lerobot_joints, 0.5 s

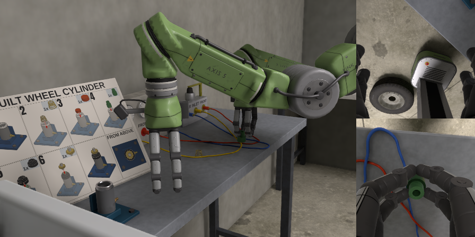R joints 2 -26 49 86 126 140 51, 409 -211 68, 0 -1 -100, 28 96 0, 0, tips 19 -5 146, 18 8 146, -18 17 147, -18 -16 146. L joints 22 17 33 68 105 165 -171, 535 378 168, 0 0 -100, 28 -96 0, 126, tips 18 74 147, 18 -74 147, -18 -74 147, -18 74 147. Torso joints 811. Base. Camera 349 1034 453, 22 -94 -26, -97 -22 -4
{"right_j1.pos": 2.2, "right_j2.pos": -25.5, "right_j3.pos": 48.8, "right_j4.pos": 85.5, "right_j5.pos": 126.1, "right_j6.pos": 139.5, "right_j7.pos": 50.6, "right_grip.pos": 0, "right_thumb_x.pos": 18.5, "right_thumb_y.pos": -5.1, "right_thumb_z.pos": 146.1, "right_index_x.pos": 18.4, "right_index_y.pos": 7.5, "right_index_z.pos": 146.4, "right_middle_x.pos": -18.4, "right_middle_y.pos": 17.1, "right_middle_z.pos": 146.7, "right_ring_x.pos": -18.4, "right_ring_y.pos": -15.7, "right_ring_z.pos": 146.5, "left_j1.pos": 21.7, "left_j2.pos": 17.4, "left_j3.pos": 33.0, "left_j4.pos": 67.9, "left_j5.pos": 104.7, "left_j6.pos": 165.1, "left_j7.pos": -170.8, "left_grip.pos": 100, "left_thumb_x.pos": 18.4, "left_thumb_y.pos": 74.0, "left_thumb_z.pos": 146.6, "left_index_x.pos": 18.4, "left_index_y.pos": -74.1, "left_index_z.pos": 146.5, "left_middle_x.pos": -18.4, "left_middle_y.pos": -74.1, "left_middle_z.pos": 146.5, "left_ring_x.pos": -18.4, "left_ring_y.pos": 74.1, "left_ring_z.pos": 146.5, "t1.pos": 811.3, "forward.pos": 0.0, "left.pos": 0.0, "turn_left.pos": 0.0}

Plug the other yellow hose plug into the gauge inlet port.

{"right_j1.pos": 3.9, "right_j2.pos": -11.9, "right_j3.pos": 42.3, "right_j4.pos": 75.4, "right_j5.pos": 130.3, "right_j6.pos": 134.3, "right_j7.pos": 52.7, "right_grip.pos": 0, "right_thumb_x.pos": 18.5, "right_thumb_y.pos": -1.3, "right_thumb_z.pos": 145.1, "right_index_x.pos": 18.4, "right_index_y.pos": 2.7, "right_index_z.pos": 144.4, "right_middle_x.pos": -18.4, "right_middle_y.pos": 11.8, "right_middle_z.pos": 145.4, "right_ring_x.pos": -18.4, "right_ring_y.pos": -10.0, "right_ring_z.pos": 144.7, "left_j1.pos": 21.7, "left_j2.pos": 17.0, "left_j3.pos": 33.5, "left_j4.pos": 67.9, "left_j5.pos": 104.6, "left_j6.pos": 165.3, "left_j7.pos": -171.1, "left_grip.pos": 100, "left_thumb_x.pos": 18.4, "left_thumb_y.pos": 74.0, "left_thumb_z.pos": 146.6, "left_index_x.pos": 18.4, "left_index_y.pos": -74.1, "left_index_z.pos": 146.5, "left_middle_x.pos": -18.4, "left_middle_y.pos": -74.1, "left_middle_z.pos": 146.5, "left_ring_x.pos": -18.4, "left_ring_y.pos": 74.1, "left_ring_z.pos": 146.5, "t1.pos": 811.3, "forward.pos": -0.2, "left.pos": 0.0, "turn_left.pos": 0.0}
